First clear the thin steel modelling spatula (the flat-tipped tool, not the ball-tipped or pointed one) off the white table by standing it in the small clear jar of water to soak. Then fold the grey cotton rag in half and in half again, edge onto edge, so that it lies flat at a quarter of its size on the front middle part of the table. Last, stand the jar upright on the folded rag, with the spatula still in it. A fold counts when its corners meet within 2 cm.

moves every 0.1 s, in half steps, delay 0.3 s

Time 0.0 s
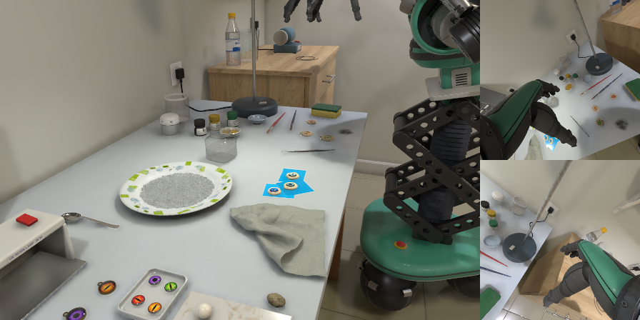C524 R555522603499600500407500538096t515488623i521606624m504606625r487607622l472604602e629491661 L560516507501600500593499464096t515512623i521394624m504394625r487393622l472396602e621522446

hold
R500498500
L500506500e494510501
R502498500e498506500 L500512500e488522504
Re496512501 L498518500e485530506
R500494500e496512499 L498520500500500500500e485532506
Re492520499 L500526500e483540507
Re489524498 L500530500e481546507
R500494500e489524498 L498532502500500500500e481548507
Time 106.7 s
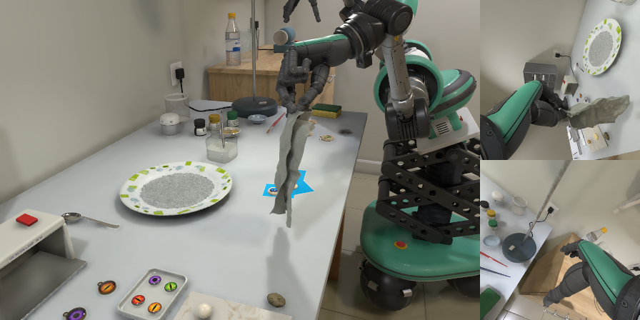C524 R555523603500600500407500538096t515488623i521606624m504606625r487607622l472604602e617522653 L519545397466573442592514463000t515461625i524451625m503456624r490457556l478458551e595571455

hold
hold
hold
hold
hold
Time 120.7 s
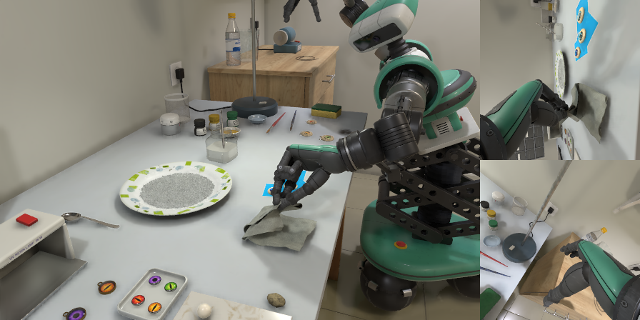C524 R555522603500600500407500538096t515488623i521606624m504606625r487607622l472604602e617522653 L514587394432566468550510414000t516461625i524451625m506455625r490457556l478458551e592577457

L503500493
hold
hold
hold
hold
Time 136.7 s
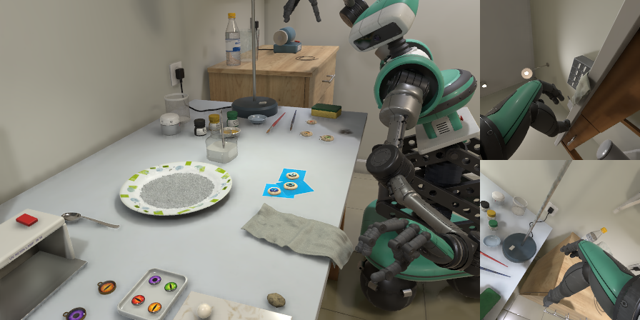C524 R555522603500600500407500538096t515488623i521606624m504606625r487607622l472604602e617522653 L549605373414530458539591485042t515482624i523425625m506424625r490460566l479461560e595607467

L494500501i500501500m500501500
L488500504
L479500509
L472500513
L466500514
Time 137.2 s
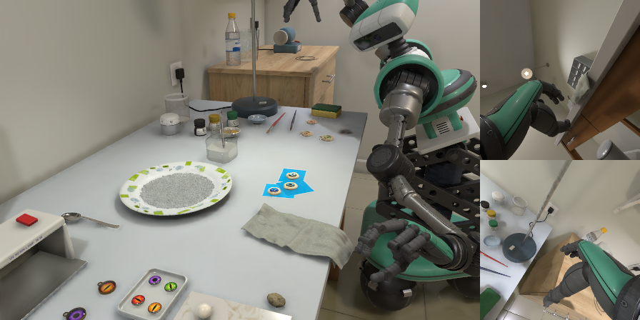C524 R555522603500600500407500538096t515488623i521606624m504606625r487607622l472604602e617522653 L549605373414530458539591484041t515481624i523425625m506424625r490460566l479461560e595607467

L468500513
L472500513
L473500510
L500500500
hold
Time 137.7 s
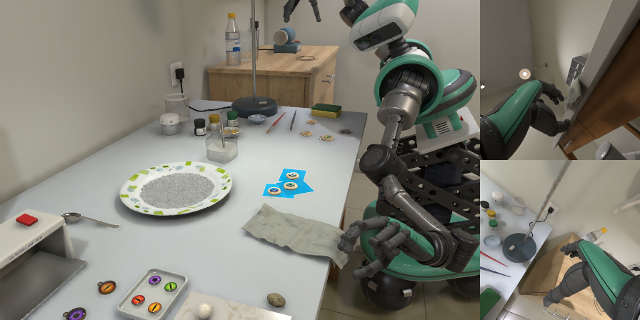C524 R555522603500600500407500538096t515488623i521606624m504606625r487607622l472604602e617522653 L542605375414530458539591485040t515481624i523426625m506425625r490460566l479461560e590609470

hold
hold
hold
L500498500
Le508510501
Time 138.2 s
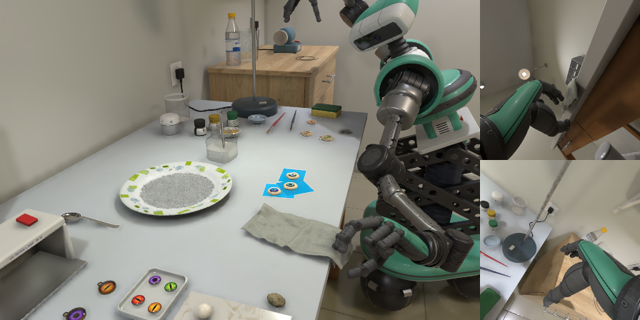C524 R555522603500600500407500538096t515488623i521606624m504606625r487607622l472604602e617522653 L540605376414530458539591484040t515481624i523426625m506425625r490460566l479461560e590609471

Le523520502
Le533526503
L502498500e536526500
Le538524500
L500498502e534518499
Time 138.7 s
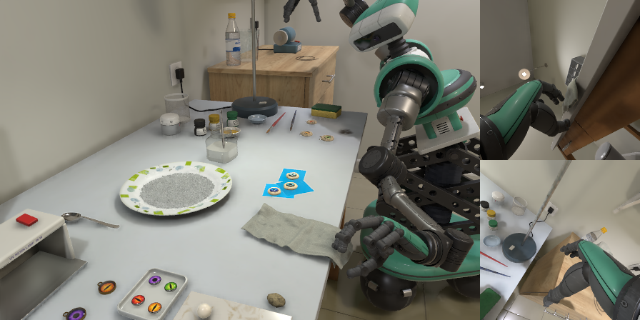C524 R555523603500600500407500538096t515488623i521606624m504606625r487607622l472604602e617522653 L540605376414530458539591485040t515481624i523426625m506425625r490460566l479461560e592611471

Le520508499
hold
L500500500
hold
hold
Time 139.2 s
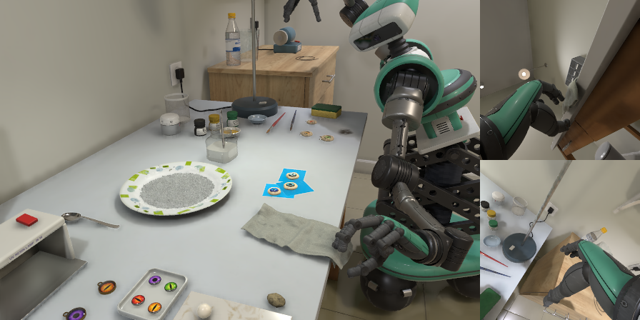C524 R555522603500600500407500538096t515488623i521606624m504606625r487607622l472604602e617522653 L541605376414530458540591485040t515481624i523426625m506425625r490460566l479461560e600616471

L500498500
L494498501
L490500504
L490502504
L491502506
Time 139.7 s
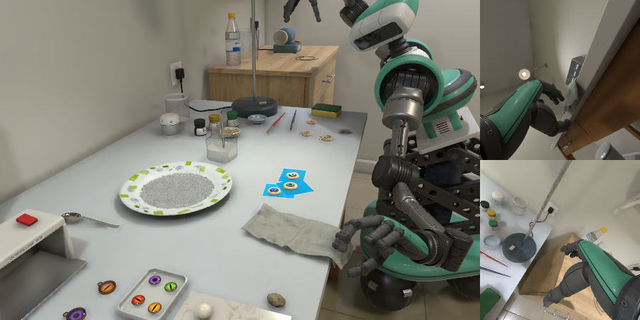C524 R555522603500600500407500538096t515488623i521606624m504606625r487607622l472604602e617522653 L540605376414530458539591485040t515481624i523426625m506425625r490460566l479461560e600616471

L489500506
L488500504498500500500
L490502504
L496504503
L500506500
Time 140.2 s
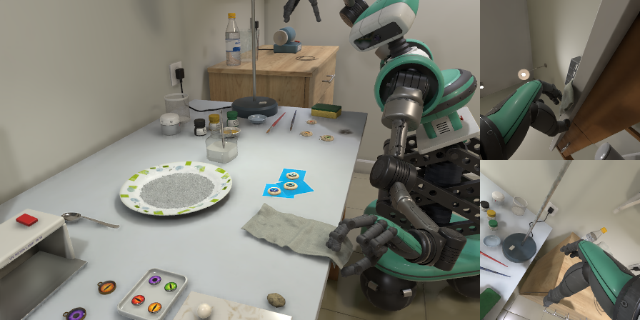C524 R555522603500600500407500538096t515488623i521606624m504606625r487607622l472604602e617522653 L538605377414530458539591485040t515481624i523426625m506425625r490460566l479461560e599616472

L500506500
L500506500
L500508500
L502508500
L502508500
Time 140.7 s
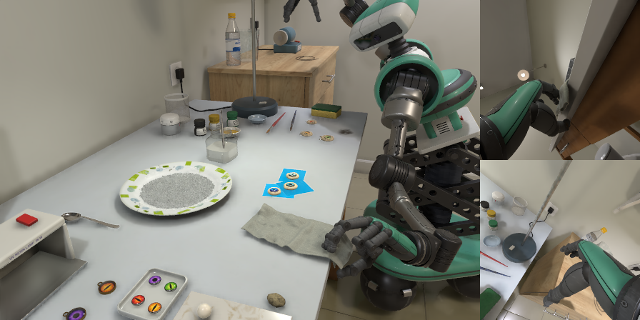C524 R555522603500600500407500538096t515488623i521606624m504606625r487607622l472604602e617522653 L536607378414530458539591484040t515481624i523426625m506425625r490460566l479461560e599616472

L500508500
L500500500i500503500
Li500505500
hold
Li500505500
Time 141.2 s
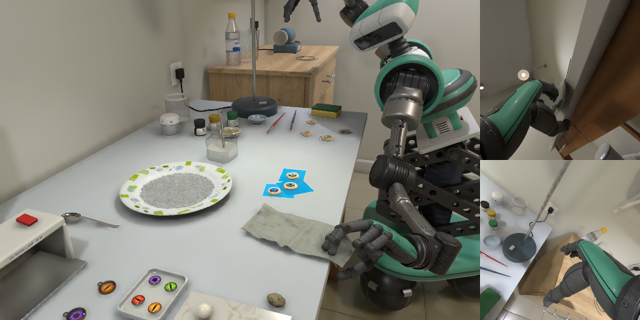C524 R555522603500600500407500538096t515488623i521606624m504606625r487607622l472604602e617522653 L537608378414529458539591484042t515481624i523422625m506425625r490460566l479461560e599616472

Li501505500
Li501506499
L498500500
L496502501i500506499
L494502501
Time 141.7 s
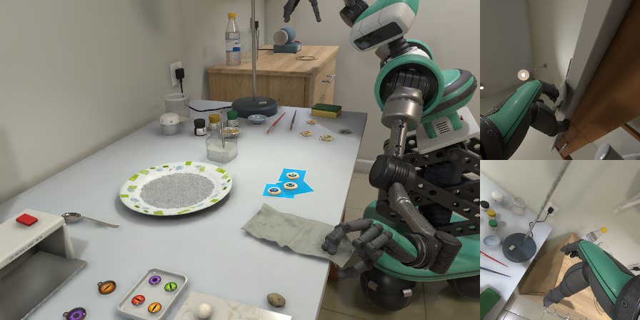C524 R555522603500600500407500538096t515488623i521606624m504606625r487607622l472604602e617522653 L537608378414529458539591484041t515481624i524424626m506425625r490460566l479461560e599616472

L492502503
L490504504i499505499
L490504504
L492502501
L494502501
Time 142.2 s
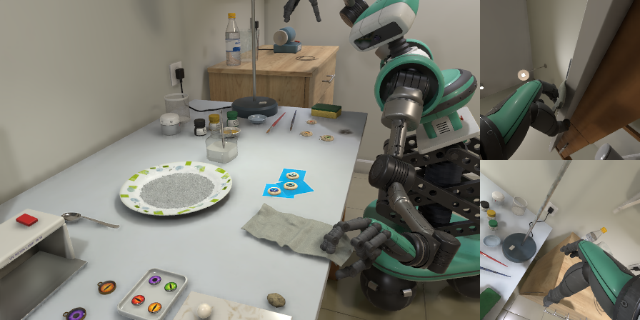C524 R555522603500600500407500538096t515488623i521606624m504606625r487607622l472604602e617522653 L536607378414529458539591484040t515481624i524425625m506425625r490460566l479461560e598616472

Li500504500
hold
hold
hold
L500500500t500495500i500501500m500505500
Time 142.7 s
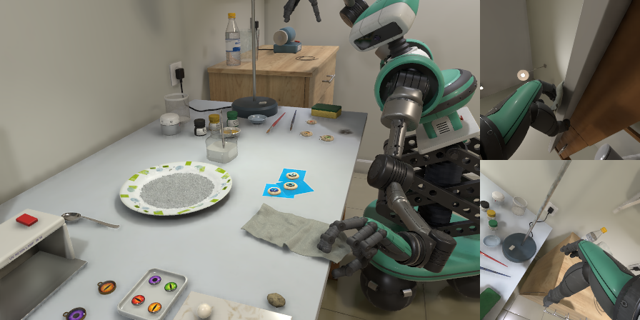C524 R555522603500600500407500538096t515488623i521606624m504606625r487607622l472604602e617522653 L535607378414529458539591484040t515481624i524426625m506425625r490460566l479461560e598616473

L500498500t500489500m500510500
L502496500t500488500i501500500m500512500
L502494500t500498500i500503500m500501500
L504494499t501494498i499509499m500503498r500500498l500500499
L504494499i499509499m500503498r500500497l500500497
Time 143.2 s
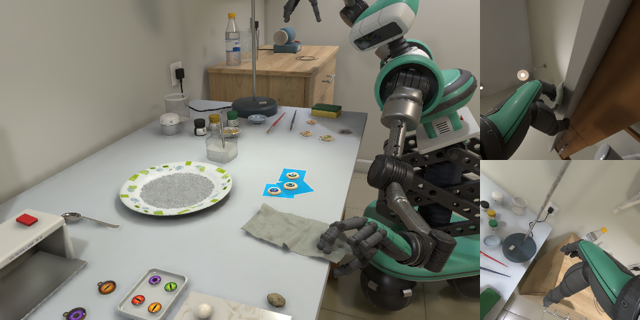C524 R555522603500600500407500538096t515488623i521606624m504606625r487607622l472604602e617522653 L535607378414530458539591484034t515477624i524426625m506430625r490460566l479461560e598617473

L504492499t501493498i499508499m500504499l501500497
L502494500t500495499r500500497
L502494500t500495499i500505499m500502500r500500497l501499498
L502494500t500497500m500502500l500500498
L502496500t500499500i500502500r500500497l500500498
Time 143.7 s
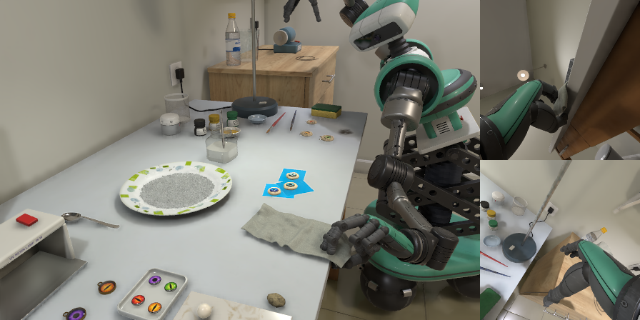C524 R555522603500600500407500538096t515488623i521606624m504606625r487607622l472604602e617522653 L535606378414530458539591484018t516467623i523433625m506436624r490460564l478461557e598617473

Li500502500r500500497l500500498
Lt500499500m500501500l500499498
Li500502500m500501500r500499498l500499498
Li500502500m500502500
L502496500t500498500i500503500l500499498
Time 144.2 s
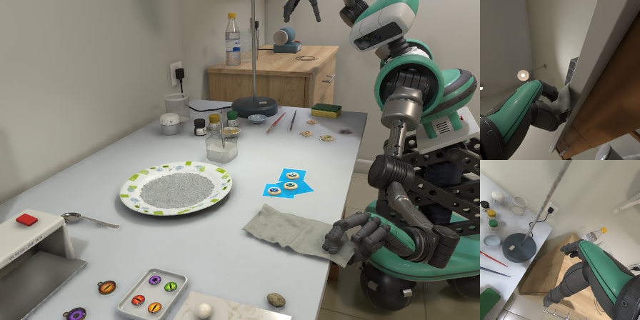C524 R555522603500600500407500538096t515488623i521606624m504606625r487607622l472604602e617522653 L536605378414530458539591484011t515464622i523437625m506438624r490460560l479460554e598617473

L504494497r499499499
L504492497i500503499m500501500
L504492499t500498500i500503499m500502500r500499499
L504492499r500498499
L502492500t500498500m500502500
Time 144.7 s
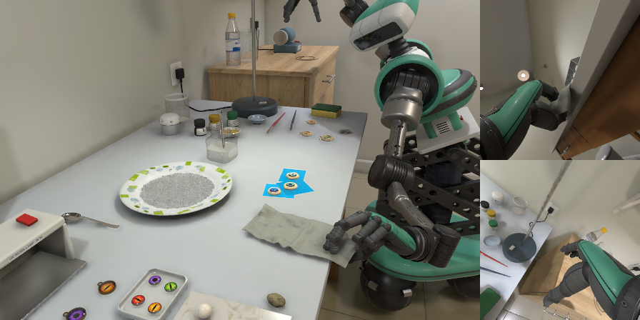C524 R555522603500600500407500538096t515488623i521606624m504606625r487607622l472604602e617522653 L536604378414530458539591484007t516462622i523439625m506440624r490459558l478459552e598616473

L502490500t500497499i500502500m500502499
L504490499
L504492499t500497499m500502499
Li499502500
Lt500498500
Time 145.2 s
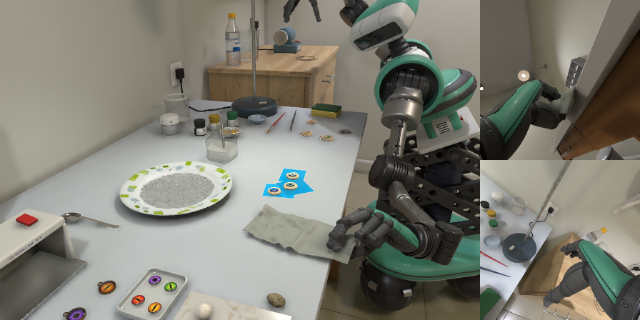C524 R555522603500600500407500538096t515488623i521606624m504606625r487607622l472604602e617522653 L537602378414530458539591484002t516459622i523442624m506443624r490457556l478459551e598616472

Lt500498499m500501500
L500500500t500497499i500502499m500502500
Lt500496499
Lm500502500
Li500503499m500502499
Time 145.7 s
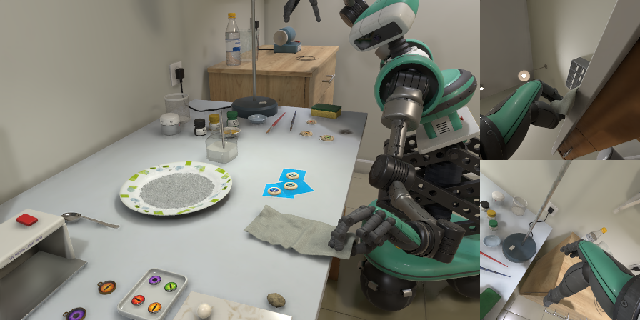C524 R555522603500600500407500538096t515488623i521606624m504606625r487607622l472604602e617522653 L537601378414530458539591484000t516457622i523444624m506444623r490457556l478459551e598616472

Lt501495498m500503499
L500498500t501494498
L500494502499500496500i499503499
L499488504496500490500i499504499m500503499
L499482508493502483500t501493498m499504499
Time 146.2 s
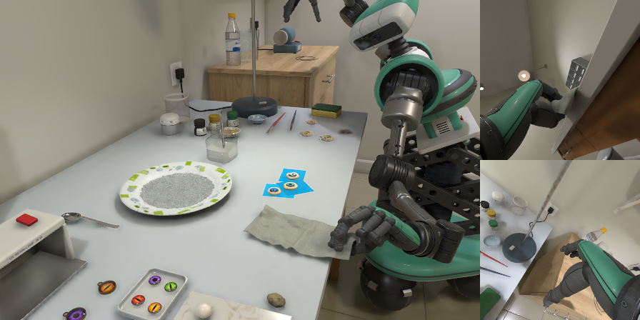C524 R555522603500600500407500538096t515488623i521606624m504606625r487607622l472604602e617522653 L537601378414530458539591484000t516457622i523444624m506445624r490457556l478459551e598616472

L496478513490502477500
L493476521489504471500t501492497i499505499
L492478528487506468500t501491497m500505498
L489480532484506466500t501491496i499506498
L485484535484508464500t501490496m500505498
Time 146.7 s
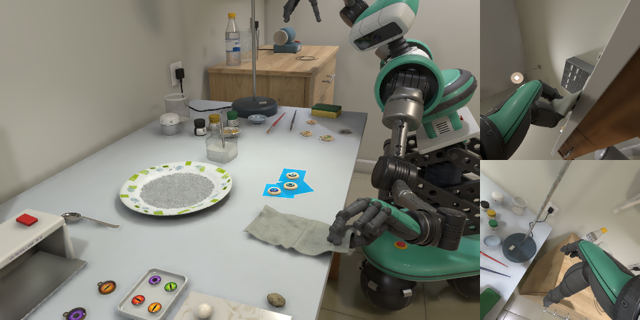C524 R555522603500600500407500538096t515488623i521606624m504606625r487607622l472604602e617522653 L537598379418537457549585480000t516457623i523444624m506446624r490457556l478459551e600616472

L481488535484508464500t501489496i499506498
L479492536482508466500i499506498m500505498
L477496536482508466500
L475498536482508466500t501488495i499507497m500506497
L471496535484508466500
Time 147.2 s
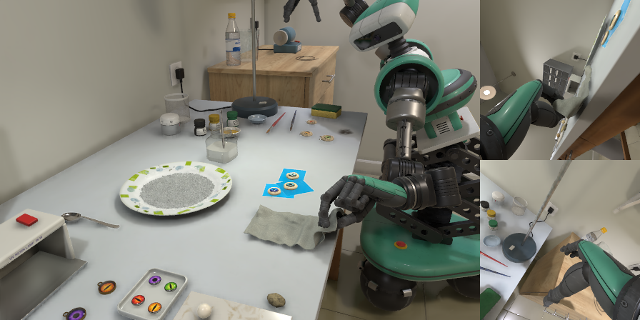C524 R555522603500600500407500538096t515488623i521606624m504606625r487607622l472604602e617522653 L534595387430556455571562466000t516457623i523445625m506446624r490457556l478459551e605616470

L469498533484508466500
L462498530486506466500
L458500527486504466500
L455498525487502468500i498507498
L459498523489500471500
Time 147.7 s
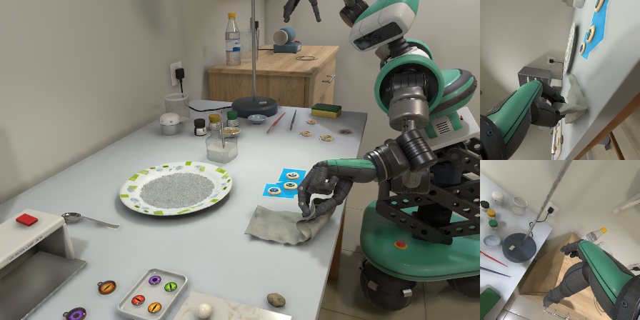C524 R555522603500600500407500538096t515488623i521606624m504606625r487607622l472604602e617522653 L528595396446567450583532454000t516457623i524445625m506446624r490457556l478459551e608613466

L468498517493500479500
L481500509496502486500
L492500503
L498500502500500498500
hold
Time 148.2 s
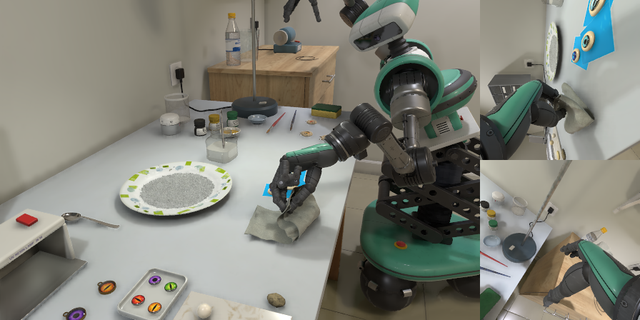C524 R555522603500600500407500538096t515488623i521606624m504606625r487607622l472604602e617522653 L518595402465574443587503451000t516457623i523445625m506446624r490457556l478459551e606604461

L500498500
hold
L496498499499498496500
L489498496499494492500
L479498493498490486500
